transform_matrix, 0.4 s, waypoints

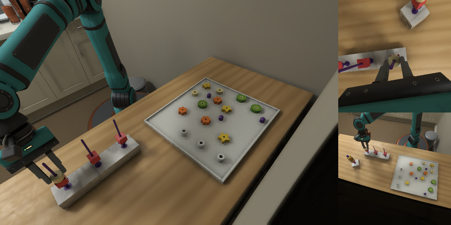R 587 -424 109, 33 6 -94, 17 -98 0, 30. Camera 974 -306 540, -58 42 -70, 63 77 -6
matrix: 0.926 0.175 0.335 0.587 0.165 -0.985 0.057 -0.424 0.339 0.003 -0.941 0.109; gripper: 0.030

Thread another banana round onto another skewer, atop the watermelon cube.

gripper: 0.043
